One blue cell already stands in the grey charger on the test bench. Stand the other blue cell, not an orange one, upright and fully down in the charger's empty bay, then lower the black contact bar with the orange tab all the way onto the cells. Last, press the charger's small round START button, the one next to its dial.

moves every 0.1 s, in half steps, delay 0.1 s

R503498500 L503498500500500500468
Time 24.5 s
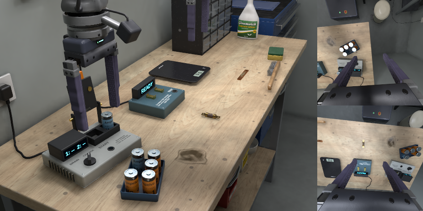C528 R526578493500600500451500413080e549515485 L472578383500600500451500413080e497515381

L505498516500502500500
L510498543500504500500
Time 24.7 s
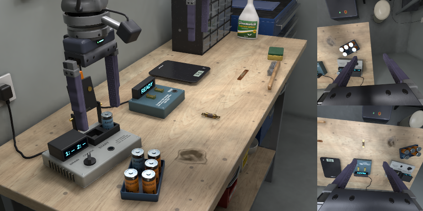C528 R526578493500600500451500413080e549515485 L472578384500600500451500413080e497515381

L519498574500506500500
R501498502 L524498597500508500500
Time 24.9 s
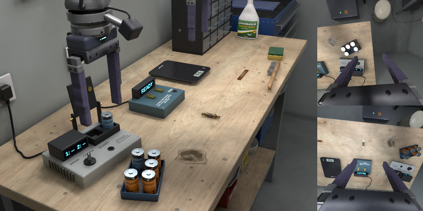C528 R526578493500600500451500413080e549515485 L474578393500600500448500414063e498515387

L526498611500510500500
L526498613500510500500
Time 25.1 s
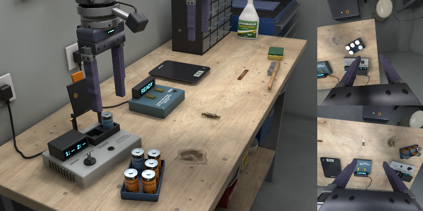C528 R526578493500600500451500413080e549515485 L476578402500600500446500416050e500515396

L526498611500510500500
L526498611501510502500
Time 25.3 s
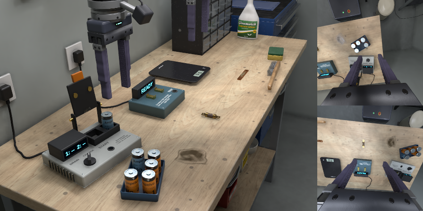C528 R526578493500600500451500413080e549515485 L478578413500600499443500418048e502515406

L524498605501510502500
L523498593502508499500
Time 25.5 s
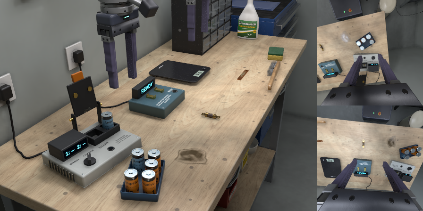C528 R526578493500600500451500413080e549515485 L480578424500600500440499420048e504515415

L517498572502506499500
L512498549502504499500
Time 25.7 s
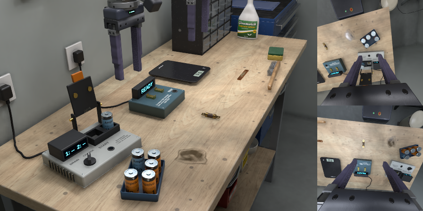C528 R526578493500600500451500413080e549515485 L482578432500600500439500421048e505515422

L508498524
L504498509500502500500
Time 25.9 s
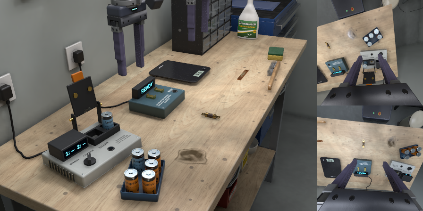C528 R526578493500600500451500413080e549515485 L483578435500600500438500422048e505515425

hold
hold
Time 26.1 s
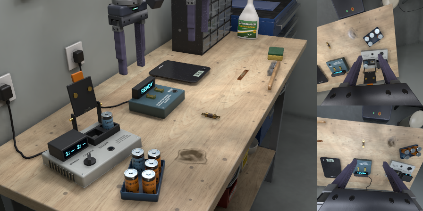C528 R526578493500600500451500413080e549515485 L483578435500600500437500422048e506515425

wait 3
L503498498
hold
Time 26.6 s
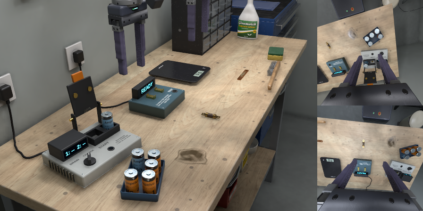C528 R526578493500600500451500413080e549515485 L483578435500600500437500422048e506515425

hold
hold
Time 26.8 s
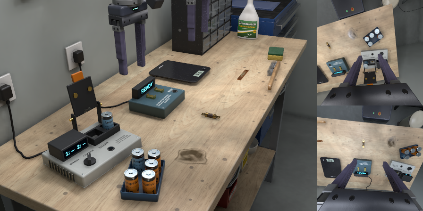C528 R526578493500600500451500413080e549515485 L483578435500600500437500422048e506515425

hold
R502504499e500506500 L502504499e500506500
R502514499e500518500 L502514499e500518500
R502528499e500530500 L500528500e500530500
